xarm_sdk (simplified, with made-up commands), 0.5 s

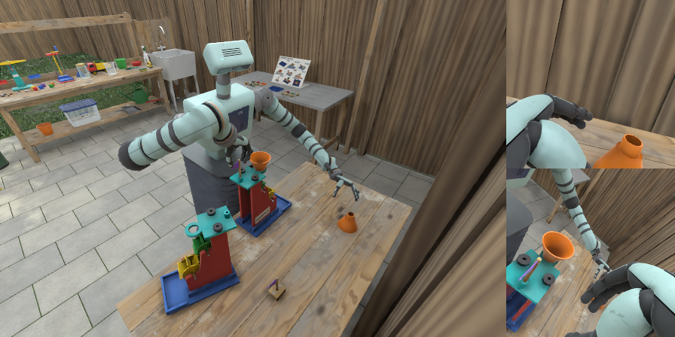R 436 -281 461, -9 -3 -100, 9 100 -4, 34, tips 13 16 104, 20 63 105, 6 62 105. L 621 204 94, 39 -80 -45, -92 -39 -11, 81, tips 13 9 104, 20 -88 105, 5 -87 105. Base. Camera 885 -671 867, -57 58 -59, 73 69 -3
right.set_servo_cartesian([436.1, -281.0, 461.5, -178.0, -5.0, 174.7])
right.set_gripper_position(355)
right.move_thumb(13.3, 16.1, 104.4)
right.move_index(19.7, 62.7, 105.2)
right.move_middle(5.7, 62.0, 105.3)
left.set_servo_cartesian([621.2, 203.7, 94.2, -166.6, -62.7, -78.9])
left.set_gripper_position(850)
left.move_thumb(12.6, 8.9, 103.6)
left.move_index(19.9, -87.5, 104.9)
left.move_middle(5.4, -87.2, 105.3)
base.move(0.0, 0.0, 0.0)

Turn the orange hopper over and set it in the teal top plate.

right.set_servo_cartesian([436.7, -281.6, 460.8, -178.0, -5.1, 174.7])
right.set_gripper_position(357)
right.move_thumb(13.2, 16.2, 104.4)
right.move_middle(5.7, 62.1, 105.3)
left.set_servo_cartesian([651.3, 204.3, 57.1, -179.8, -68.5, -60.5])
left.move_thumb(12.6, 9.1, 103.6)
left.move_index(19.9, -87.7, 104.9)
left.move_middle(5.3, -87.4, 105.3)
base.move(-0.1, -0.1, 0.0)
